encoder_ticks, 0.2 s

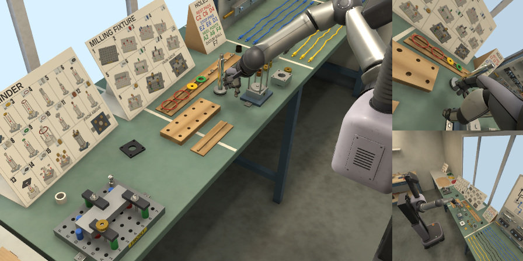R joints 128 35 34 103 -109 -53 100, 563 -188 923, 0 0 -100, 88 -47 0, 40, tips 12 13 104, 20 65 105, 5 66 105, -8 34 55. Torso joints 753. Base. Camera -75 917 1819, 44 -62 -65, -82 -58 -1
3501,2448,2432,3220,813,1448,3181,40,12,13,104,20,65,105,5,66,105,-8,34,55,753,0,0,2048

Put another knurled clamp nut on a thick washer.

3547,2479,2426,3223,850,1447,3111,40,12,13,104,20,66,105,5,65,105,-8,34,55,753,0,0,2048
